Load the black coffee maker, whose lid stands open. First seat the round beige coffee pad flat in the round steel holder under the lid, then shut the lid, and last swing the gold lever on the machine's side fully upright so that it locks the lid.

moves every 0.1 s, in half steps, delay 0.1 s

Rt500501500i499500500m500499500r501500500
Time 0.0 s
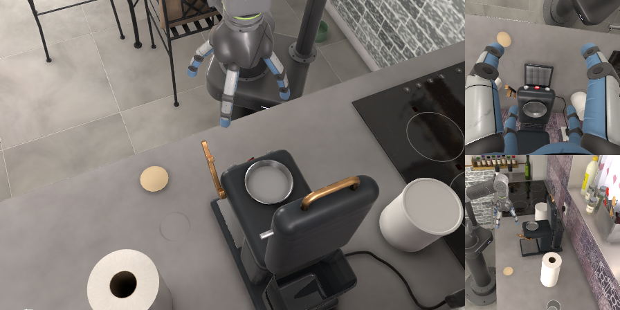C563 R509648362500600500596500473150t500414647i586500647m500586647r414500647e494627442

Rt500500499i495500501m500495501r505500501
Ri490500503m500483505r510500503
Rt500501500i489500503m500483505r511500503
Rt500503500i490500502m500483504r510500502
Rt500504501i493500501m500482503r507500501
Rt500504500i494500500m500482501r506500500
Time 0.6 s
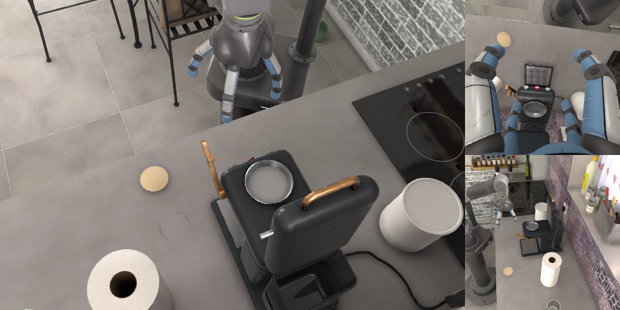C563 R509648362500600500596500473130t500417646i572500650m500564652r428500650e494627442

Rt500505501i495500500m500482501r505500500
Rt500506501i495500500m500483500r505500500
Rt500508500i495500499m500483498r505500499
Rt500509500i495500500m500483498r505500500
Rt500509499i495500499m500483497r505500499
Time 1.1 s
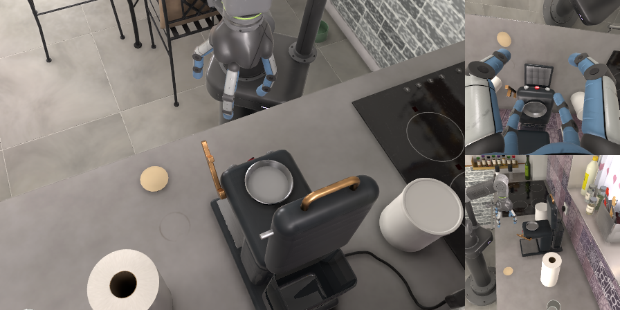C563 R509648362500600500596500473093t500428647i564500649m500537652r436500649e494627442

Ri495500499m500483496r505500499
Ri495500499m500484495r505500499
Ri495500499m500484494r505500499
R497506502i495500498m500485493r505500498
R488530514500494503500i495500498m500485492r505500498e469506525
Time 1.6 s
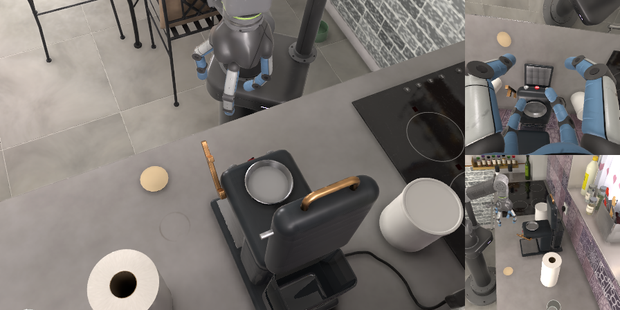C563 R509648362500600500596500473065t500434647i557500648m500515646r443500648e494627442

R473558527496488505500m500486492e443512548
R448588540493478510500m500486491e418524574
R427606545489470515500m500487490e405536588
R402618538488460521500m500488489
R388624522486452525500m500488489
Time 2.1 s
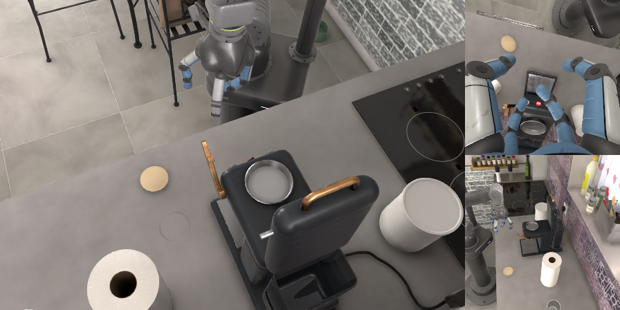C563 R500663368494600496599505485044t500434646i553500646m500495632r447500646e483630452

R377626497488442528500m500489488
R378626474492436530500m500490488e437550536
R383626451498434531500m500493489e450542509
R392628435501434529500m500495491
R405628423503438525500m500498493
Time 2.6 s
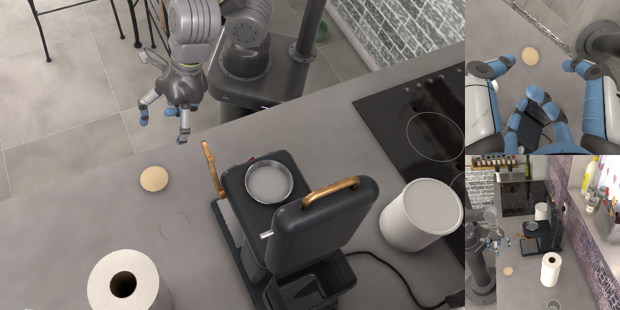C563 R475689365479596484593525526030t500434646i553500646m500480615r447500646e467641463

R422624423505444521500m500499494
R447608437506456515500m500499494
R468584456505468511500m500500494
R485550476503482508500m500500494
Rm500500494
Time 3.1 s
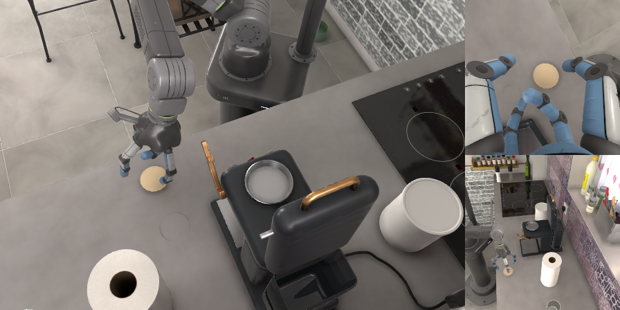C563 R462711352474594479575533557028t500434646i553500646m500478605r447500646e459649455

R498506497m500500494
Rm500500495
Rm500501495
Rm500501496
R500512500m500501496
R502530499
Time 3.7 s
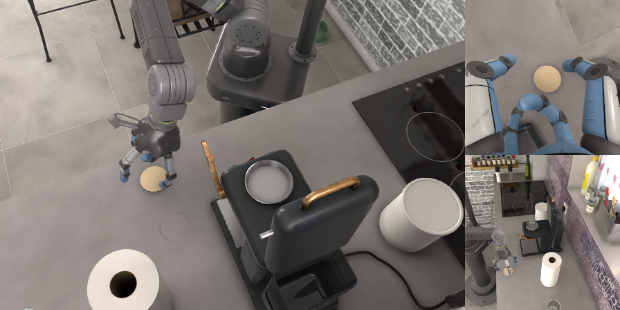C563 R462713351473594479574534558029t500434646i553500646m500479596r447500646e458650453

R503546498
R503550498
R502544496
R502538499
R502526499e490512497
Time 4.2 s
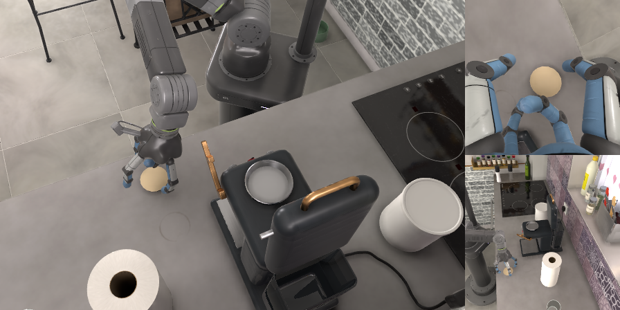C563 R462720351473594479574534558029t500434646i553500646m500479594r447500646e457651452

hold
hold
hold
R500500500i498500500r502500500
Ri493500501r507500501
Ri494500502r506500502
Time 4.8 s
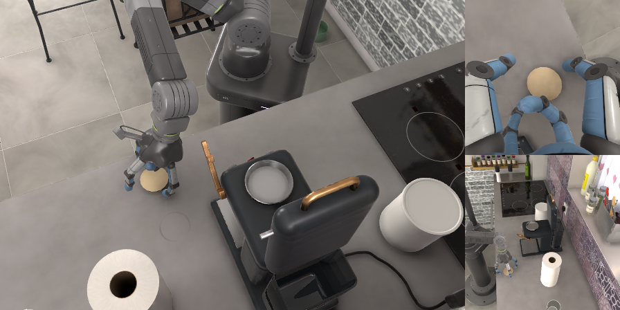C563 R462724350473594479574534558029t500434646i551500647m500479594r449500647e456653451

Ri494500502r506500502
Ri493500501r507500501
Ri492500500r508500500
Ri491500500r509500500
Ri491500500r509500500
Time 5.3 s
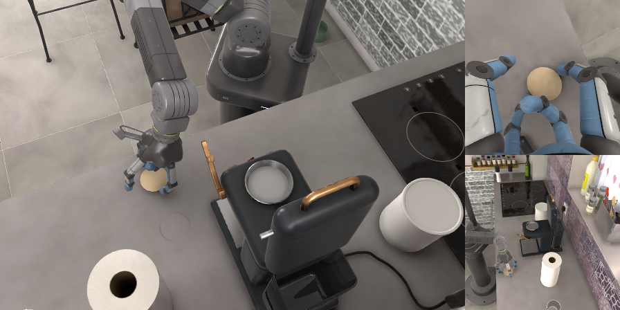C563 R462724350473594479574534558029t500434646i541500648m500479594r459500648e456653451

Ri491500500r509500500
Ri491500499r509500499
Ri491500499r509500499
Ri490500498r510500498
Ri490501498r510500498
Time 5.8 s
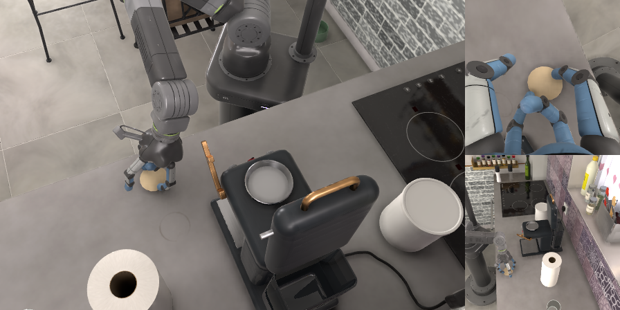C563 R462723350473594479574535558029t500434646i530499648m500479594r470499648e456653451

Ri490502497r510501497
Ri490503497r510502497
Ri507501500r493501500
Ri507500500r493500500
Ri508499501r492499501
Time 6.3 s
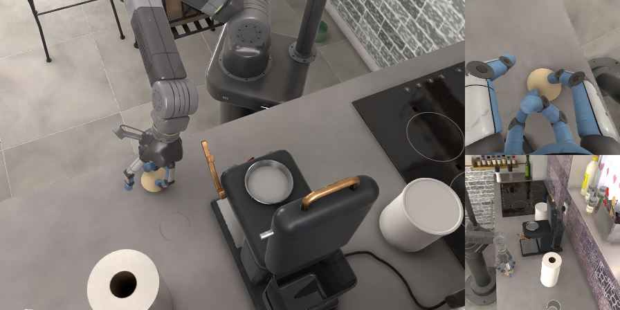C563 R462723350473594479574535558029t500434646i528500646m500479594r475499645e456653452

Ri509499501r489500503
Ri510499501r488501503
Ri510500501r488502503
Ri510500501r488504503
Ri508500500r488505502
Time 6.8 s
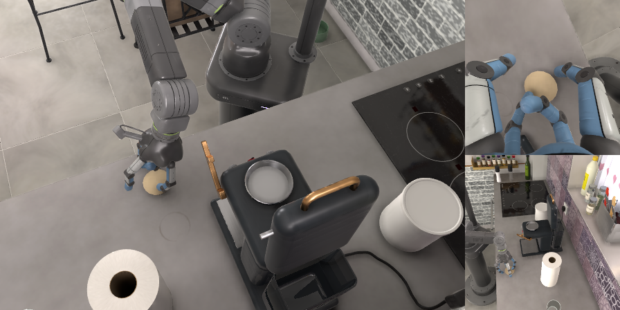C563 R462723350473594478574535558029t500434646i541499648m500479594r466498647e456653452

Ri505500500r488506502
Rr488507502
Rr487508501
Rr487507501
Rr487506501
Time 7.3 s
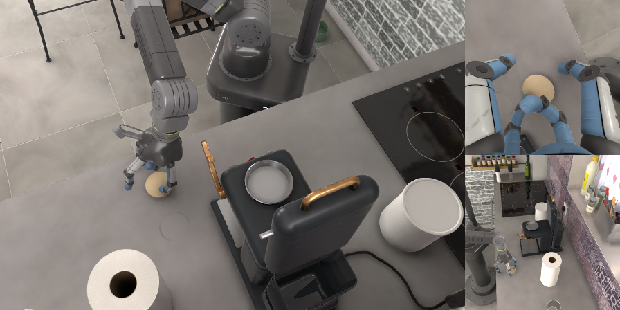C563 R462723350473594478574535558029t500434646i545499648m500479594r458500647e456653452

Rr487504501
Rr490502501
R498510501r493500501
R498512501
R498514501
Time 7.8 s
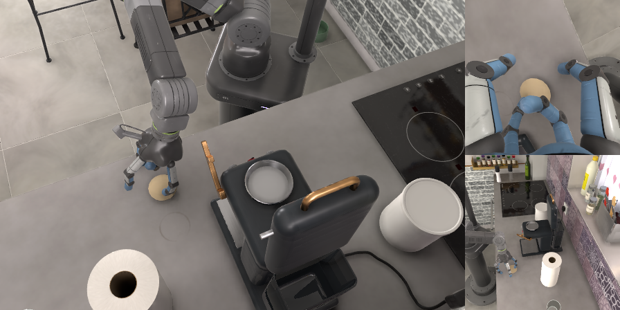C563 R462723350473594478574535558029t500434646i545499648m500479594r449500647e456653452

hold
R498512501r498501501
hold
Rr498502501
hold
R498508501
R498494501504500502500r499502501
R502480499
R509470489
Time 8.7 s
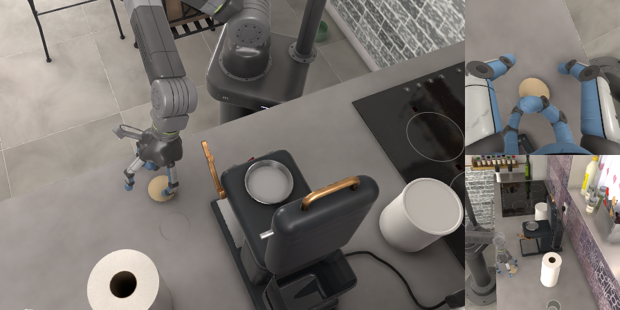C563 R462723350474594477574535558029t500434646i545499648m500479594r448499647e456653452

R519466479i501500500
R527474469i501501499
R531484468
R521492475i501501499
hold
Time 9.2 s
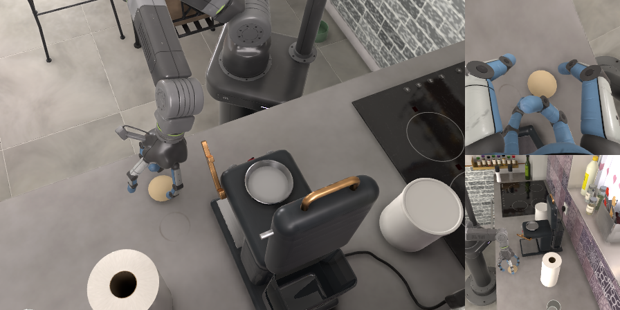C563 R466717346473594479574534558029t500434646i546500647m500479594r447500648e459651446

hold
hold
hold
R502518499
R502534496
R502544496
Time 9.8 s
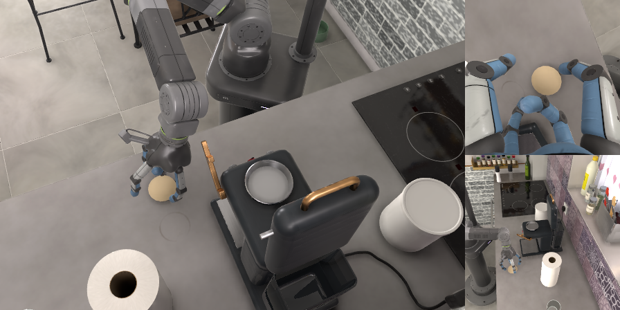C563 R467718344473594479574534558029t500434646i547500646m500479594r447500648e459651445

R500538497
R500524500
hold
hold
R500502500
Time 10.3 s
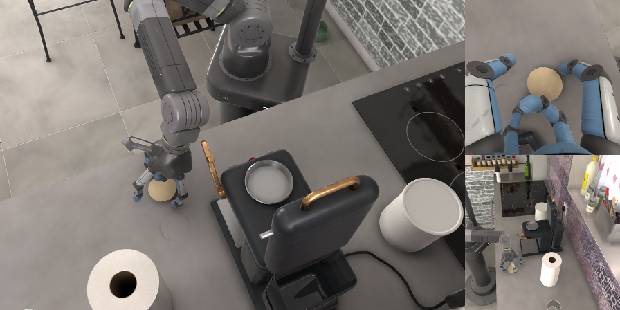C563 R467724344473594479574534558029t500434646i547500646m500479594r447500648e458652444

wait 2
Ri495500502r511500500
Rr509500501
Ri494500501r509500500
Ri492500500r509500500
Ri492500500r509500499
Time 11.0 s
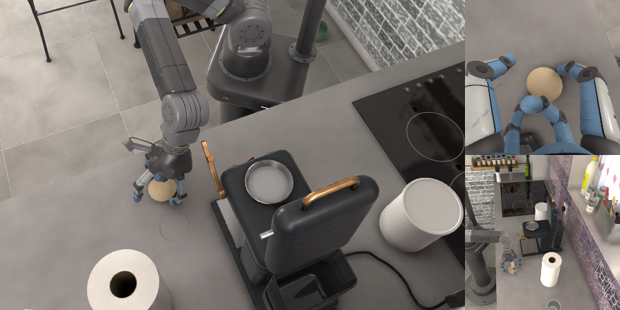C563 R467724344473594479574534558029t500434646i542500648m500479594r456500649e458652444

Ri492500500r509500500
Ri492500499r509500499
Ri491500499r508499499
Ri491501499r509499499
Ri491501499r509500499
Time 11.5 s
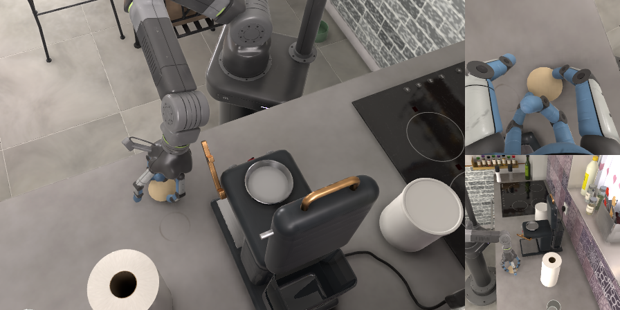C563 R467724344473594479574535558029t500434646i533500648m500479594r466500648e458652444

Ri491501498
hold
hold
R500482503500498500500
R503458508498494501500e500496520
R507424517496490501500
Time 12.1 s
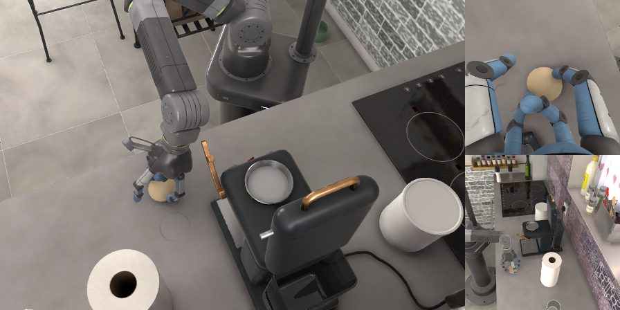C563 R467723344473594479573534558029t500434646i532500649m500479594r467500649e458651445

R511406526494486502500
R510422525
R506454515
hold
hold
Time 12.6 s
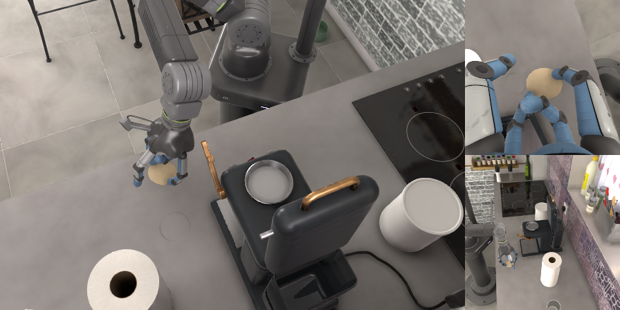C563 R469709348474593474569537562029t500434646i532500649m500479594r467500649e459649452

hold
hold
R507480510497496500500
R515456524494490502500
R529422543491484501500
R541398554490482503500e502496568
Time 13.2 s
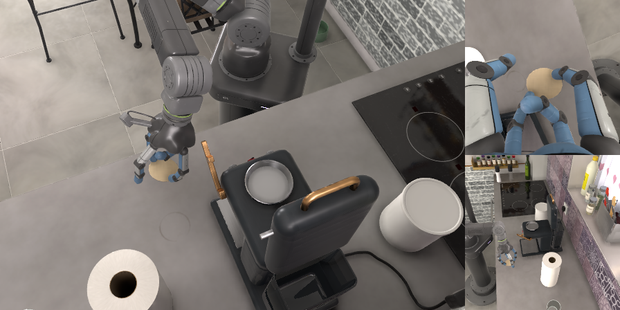C563 R470706349474593473568538563029t500434646i532500649m500479594r467500649e460648454

R554378558488478504500e503498562
R565370552488476504500e505498548
R574368541487474507500e510492527
R582368525487472507500
R591374503490468507500
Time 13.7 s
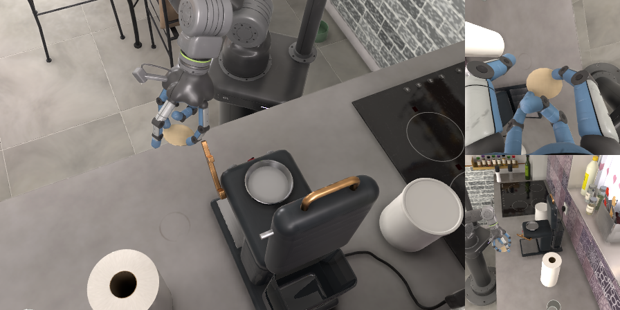C563 R483679360477588459555546570029t500434646i532500649m500479594r467500649e461647466

R599382480490466507500
R605396454493466507500
R606410431493466507500
R605430410495468506500
R601448393495470506500
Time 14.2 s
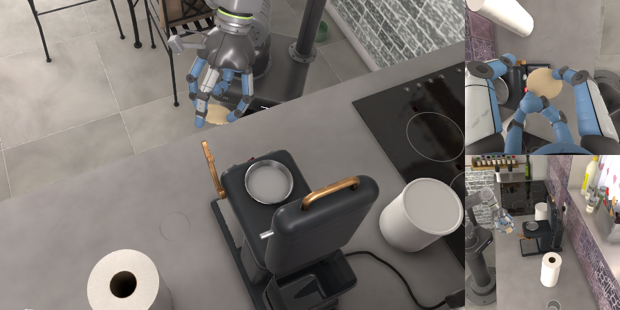C563 R504657352483585450534553578029t500434646i532500649m500479594r467500649e470639453

R596470380497472507500
R586488377499474506500
R568510389499478506500
R549526413498482504500
R528542446
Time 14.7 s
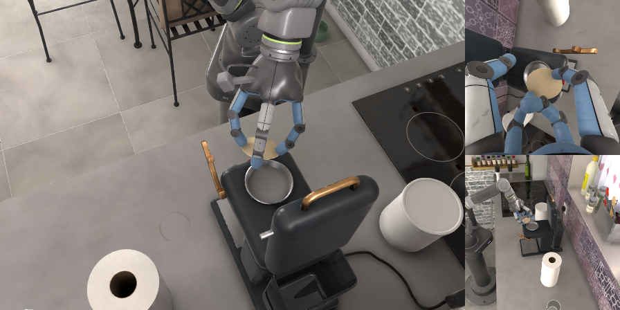C563 R520652331489584447518554582029t500434646i532500649m500479594r467500649e482634436

R512550472
R503548490
R499540498
R498532501
R498526501
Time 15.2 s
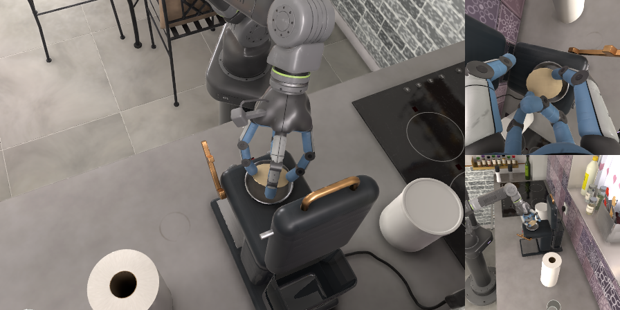C563 R524661324491583446514555582029t500434646i532500649m500479594r467500649e482636432

R500520500
hold
hold
hold
hold
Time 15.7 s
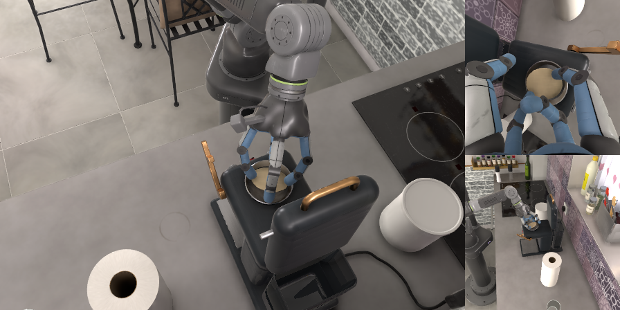C563 R524664324491583446514555582029t500434646i532500649m500479594r467500649e481636432

Ri508500500r492500500
Ri507500500
Ri507500499
Ri507500499r494500499
Ri504500499r498500498
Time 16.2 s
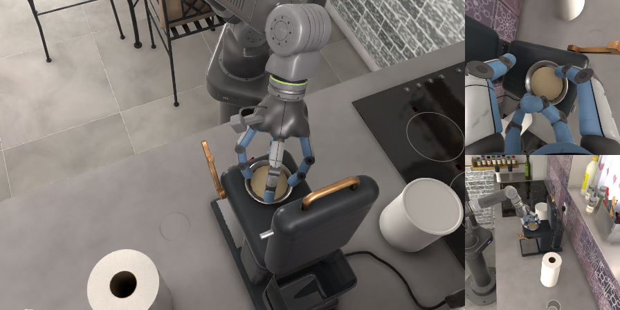C563 R524664324491583446514555582029t500434646i539500648m500479594r459500649e481636432

Ri502500499
hold
Rr500500499
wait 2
R494468495495492494500
R488434487488486487500
R472394471479478478500
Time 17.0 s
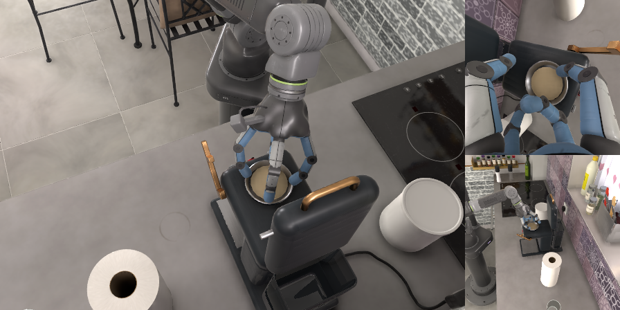C563 R524664324491583445513555582029t500434646i541500647m500479594r459500647e481636432

R462374454473474470500
R451364439466466466500
R450364430459460463500
R455370427452454461500
R466380426448450461500
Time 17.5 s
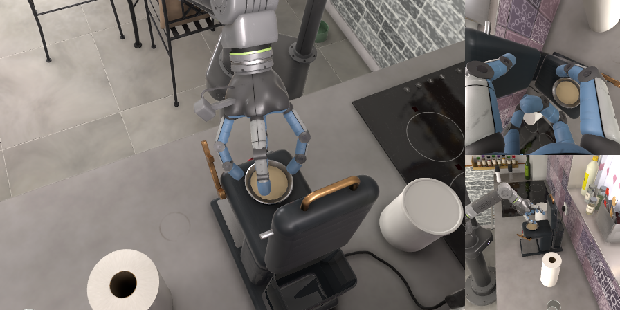C563 R517636313524567430510570571029t500434646i541500647m500479594r459500647e472646426

R482392427446446462500
R502402427446446465500
R534416431448446469500
R564430435451450473500
R588450447460458479500
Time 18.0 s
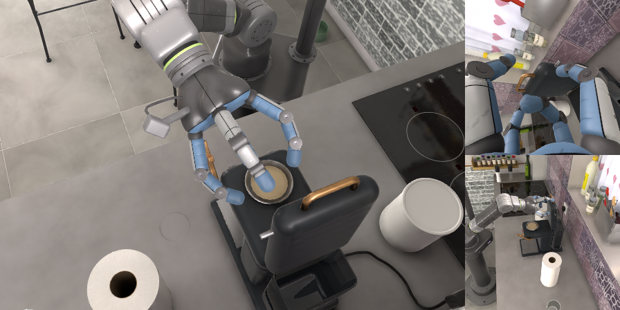C563 R516615300560533428508588547029t500434646i541500647m500479594r459500647e472657411

R597470460470470485500
R589494483480482490500
R572510505
R548514522496496498500
R525512531501500502500
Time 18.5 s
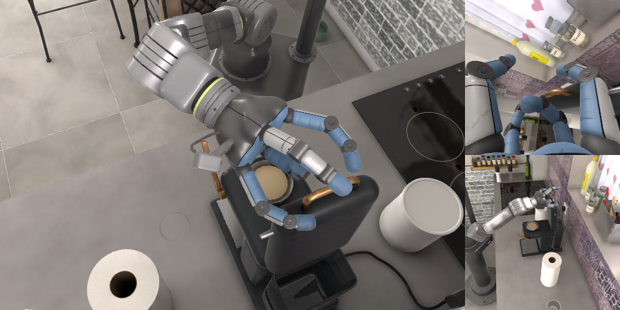C563 R534609293577512438509595529029t500434646i541500647m500479594r459500647e479664400

R504506539504500505500
R488504548506500508500
R474506570508500511500
R464510590511500515500i499500499
R457520608513500518500
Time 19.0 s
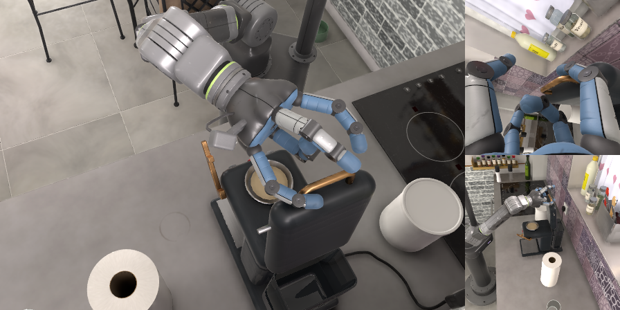C563 R535610301577516438506595531029t500434646i542500647m500479594r459500647e473664405

R453532613514500519500i497501498
R453548613514500519500i496501498
R455560609514500519500i496502499
R457572602514500519500
R462582594515500521500i498503501
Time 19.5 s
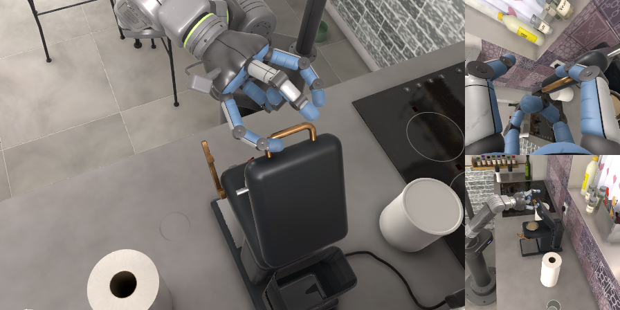C563 R526618324573531439494592540029t500434646i540500645m500479594r459500647e458665421

R465594584515500521500i499502502
R470602575514500522500i500502502
R476606562512500521500i501501502
R480602551513500518500i502500501
R485594538512500516500i502499499e477526546
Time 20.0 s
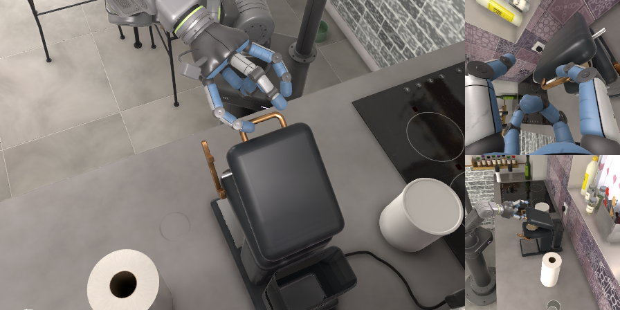C563 R519637341567547443481586548029t500434646i541501648m500479594r459500647e448672436

R490582527509500513500i502499497
R494566516507500510500i504500497
R495554511506500508500i503502497
R497544507506500508500i502504499
R498536504i499505500
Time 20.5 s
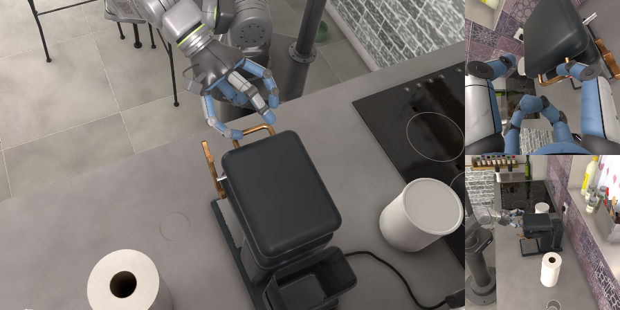C563 R516654347563556446474581553029t500434646i543498645m500479594r459500647e444677443

R500524503i496505502
R500514500i493504502
R502508499503500500500i493506502
Ri493509502
Ri496511502
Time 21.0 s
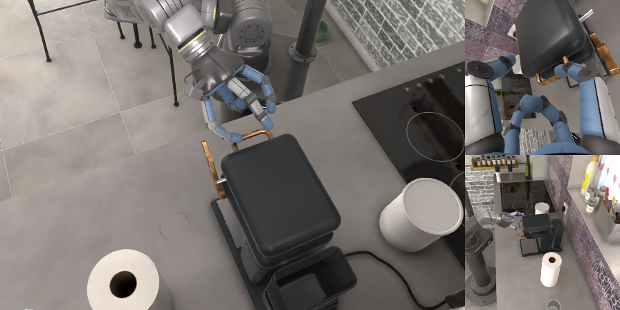C563 R516658347561558446472579554029t500434646i539498647m500479594r459500647e444678445

Ri500512501
R506498501i503512499
R506482501i507511498
R497472507505502496500i507511497
R482468520510508493500i507509497
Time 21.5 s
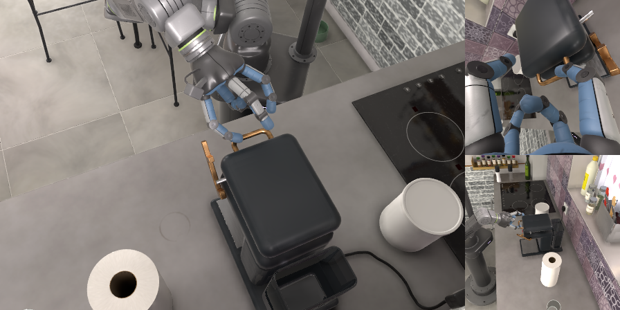C563 R516657347561559446472579554029t500434646i540501647m500479594r459500647e444677444

R461484531519518486500i505503497
R438506534526526479500i499494500
R424532525529534469500i496492502
R424552510526538464500i496493502
R441558490522534465500
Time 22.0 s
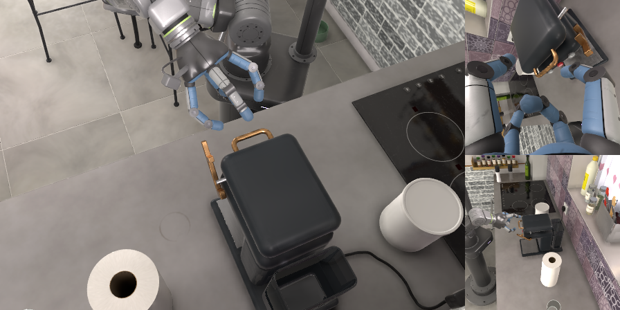C563 R506657353560558446492572568029t500434646i544502646m500479594r459500647e442679454

R462554471513528471500i498498501
R484542457506518481500
R498524457500508493500i499500500
R508502463494498509500
R513476473487488527500
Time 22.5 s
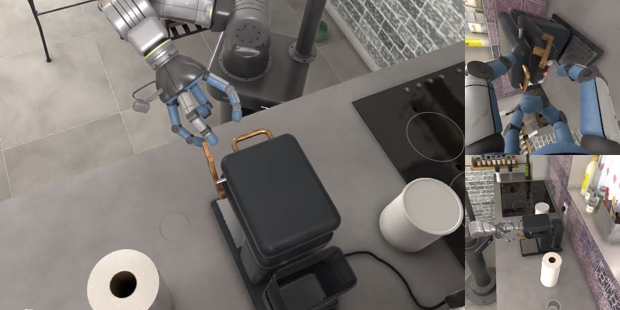C563 R500665347561553440514567573029t500434646i541500647m500479594r459500647e441685457

R518462477485482540500
R520456476483480549500
R522460472487478554500
R521466468489478557500i499498500
R520474466494478556500i499497500
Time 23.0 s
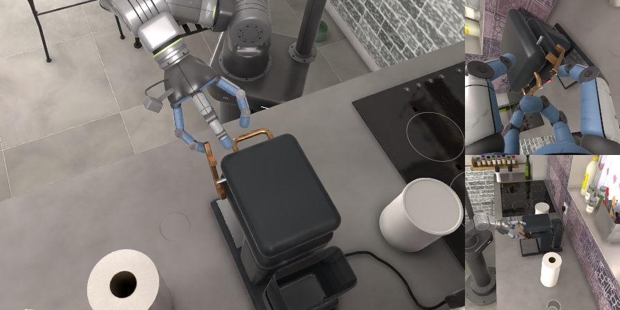C563 R503659341551564442484573566029t500434646i542501646m500479594r459500647e446671445

R519480464495478555500i499496501
R517486468495480551500i499496501
R514494475491484546500
R509502486486490539500i500499500
R505508494483494532500i501501499
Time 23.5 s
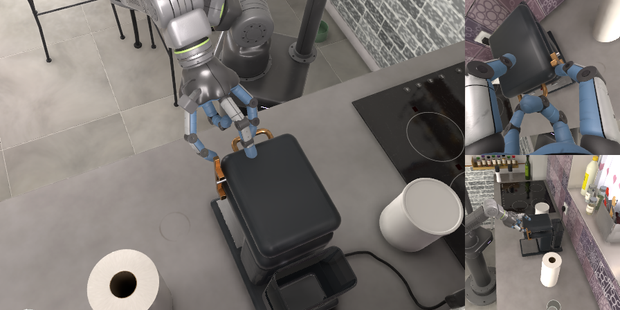C563 R506656335534576445452564559029t500434646i540498647m500479594r459500647e454661437

R502510499483498527500i501503498
R500510500484498522500i502505498
R500508500486496518500i501502500
R499506498488494514500i500500501
R499506498491490511500i500498501
